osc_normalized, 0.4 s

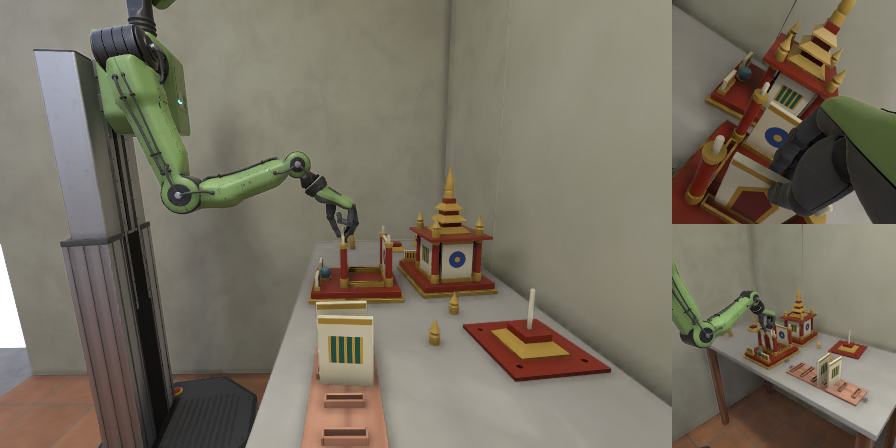R 561 -176 168, 6 6 -100, 99 -16 5, 5, tips 15 36 125, 24 56 125, 6 56 125, -10 41 60. Base. Camera 414 -991 354, 15 97 -19, 99 -16 -3

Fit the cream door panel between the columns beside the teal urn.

[-0.006, 0.018, -0.003, -0.006, 0.000, -0.006, 1.00, -0.001, 0.004, -0.006, 0.000, 0.000, 0.000, 0.000, 0.000, 0.000, 0.000, 0.000, 0.006, 0.000, 0.000, 0.000]
